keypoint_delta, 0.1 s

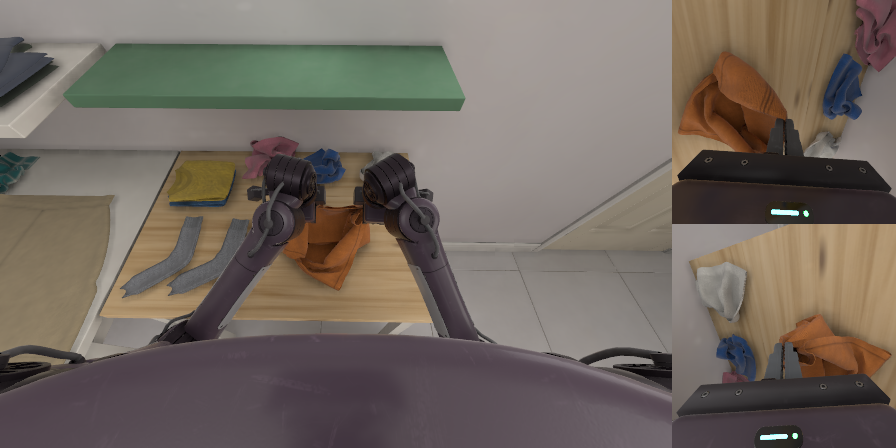R 79 495 358, -4 92 40, -5 40 -92, 3. L -61 496 361, 7 92 39, 0 -39 92, 2. Base. Head 0 58. Camera 640, 0 85 53, 100 0 0

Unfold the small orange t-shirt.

R501510519500505491500501499 L501510519500506491500501499 B500500500
